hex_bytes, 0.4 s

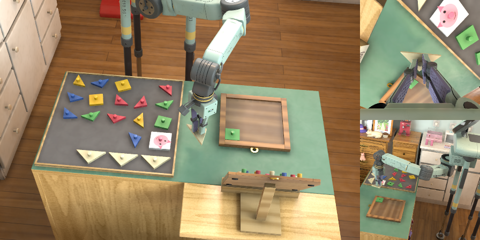R 97 1194 1028, 0 100 0, -57 0 82, 10. Base. Camera 2022, 2 75 66, 100 -3 0

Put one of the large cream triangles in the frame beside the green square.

3415478027F77FD19CFFA800800800
